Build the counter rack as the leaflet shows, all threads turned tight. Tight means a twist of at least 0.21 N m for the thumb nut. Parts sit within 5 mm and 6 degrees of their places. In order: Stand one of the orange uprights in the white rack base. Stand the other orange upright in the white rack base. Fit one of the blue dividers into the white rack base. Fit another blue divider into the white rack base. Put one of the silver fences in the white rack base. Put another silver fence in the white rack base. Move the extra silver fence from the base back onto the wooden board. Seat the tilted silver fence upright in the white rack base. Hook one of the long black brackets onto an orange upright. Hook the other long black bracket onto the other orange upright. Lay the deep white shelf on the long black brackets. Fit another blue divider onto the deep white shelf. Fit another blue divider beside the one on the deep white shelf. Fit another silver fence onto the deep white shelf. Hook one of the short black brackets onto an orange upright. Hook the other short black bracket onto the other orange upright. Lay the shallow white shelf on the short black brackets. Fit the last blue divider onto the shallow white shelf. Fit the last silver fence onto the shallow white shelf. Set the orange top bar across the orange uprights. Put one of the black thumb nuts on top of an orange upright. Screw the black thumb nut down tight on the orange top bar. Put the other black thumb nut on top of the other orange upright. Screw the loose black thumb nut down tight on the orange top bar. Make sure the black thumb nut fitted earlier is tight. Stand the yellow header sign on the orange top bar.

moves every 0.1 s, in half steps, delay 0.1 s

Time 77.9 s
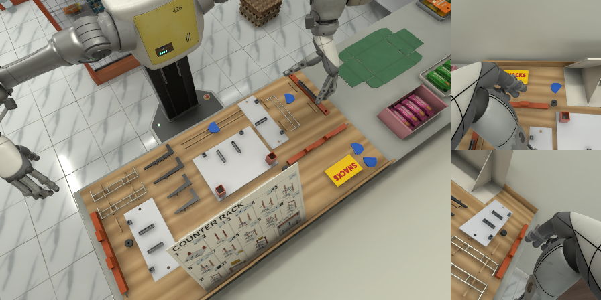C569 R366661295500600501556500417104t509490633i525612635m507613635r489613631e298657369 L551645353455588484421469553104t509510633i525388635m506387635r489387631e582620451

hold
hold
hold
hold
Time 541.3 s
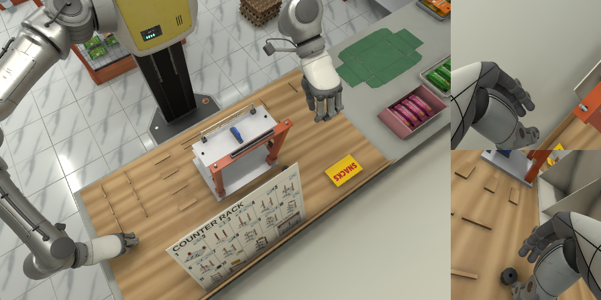C569 R408712249500600499596500527039t514523634i525578635m506578635r489543571e351617305 L554637327523595480469527591024t515470634i525430635m507430636r488429632e568566439

hold
hold
R500514504500502500500
R498530504500504500500
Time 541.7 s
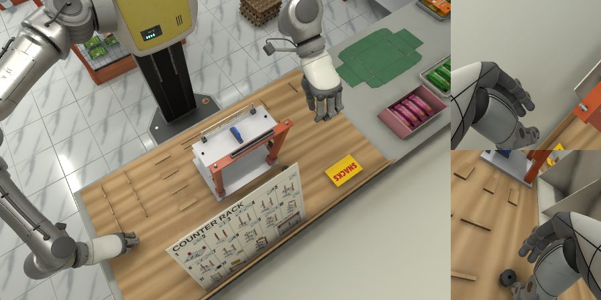C569 R409712249500600499596500527039t514523634i525578635m506578635r489543571e351616305 L554637327523595480469527591024t515470634i525430635m507430636r488429632e568566439

R498540504e506542499
R498538502500502500500
R498532504
R500518502
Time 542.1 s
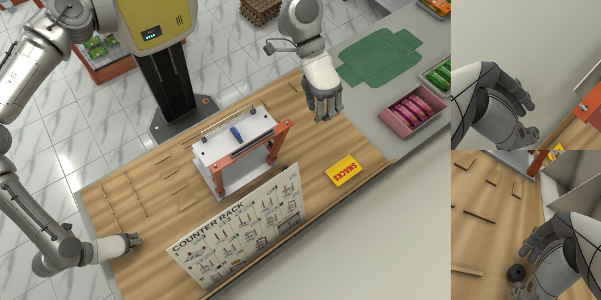C569 R408720249500600500597500525039t514523634i525578635m506578635r489543571e352623305 L554637327523595480469527591024t515470634i525430635m507430636r488429632e568566439

hold
R500500504
hold
hold
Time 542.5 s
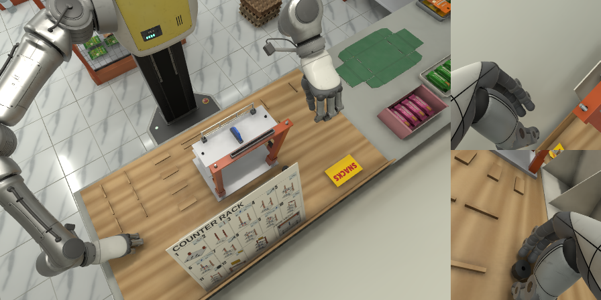C569 R408723249500600500597500525039t514523634i525578635m506578635r489543571e352625305 L554637327523595480469527591024t515470634i525430635m507430636r488429632e568566439

Rt500501500i500499500m500499500
Rt501504500i500496500m500496500
R502496502
Rt501504500i500496500m500496500
Rt500503500i500496500m500496500
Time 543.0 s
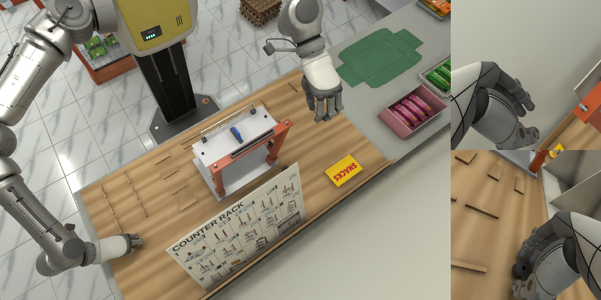C569 R408723249500600500597500525032t515527634i525574635m506574635r489543571e352625305 L554637327523595480469527591024t515470634i525430635m507430636r488429632e568566439

Rt500503500i500496500m500496500
Rt500503500i500496500m500496500
Rt500503500i500496500m500496500
Rt500503500i500495500m501496500
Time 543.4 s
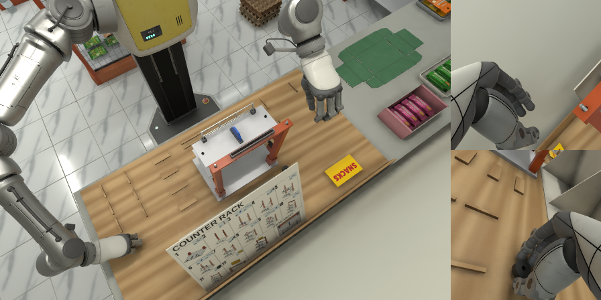C569 R408723249500600500597500525025t515529634i525570635m506570635r489543571e353625305 L554637327523595480469527591024t515470634i525430635m507430636r488429632e568566439

Rt500499500i500501500m501496500
Rt500504499i500499499m500499499
Rt501511497i499496498m499497498r500500498
Rt502516496i499493498m499496498r500500497
Rt501511498i499494499m500496499r500500497
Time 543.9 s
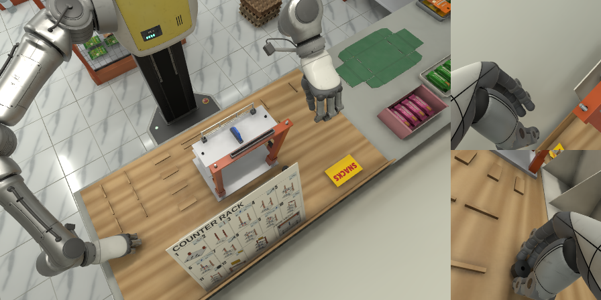C569 R408723249500600500597500525022t515530634i526569635m507568635r489543571e353625305 L554637327523595480469527591024t515470634i525430635m507430636r488429632e568566439

Rt501510498r500500497
Rt500510497i499493498r500500497
Rt501511497i499493498m500495498r500500497
Rt501511497r500501497
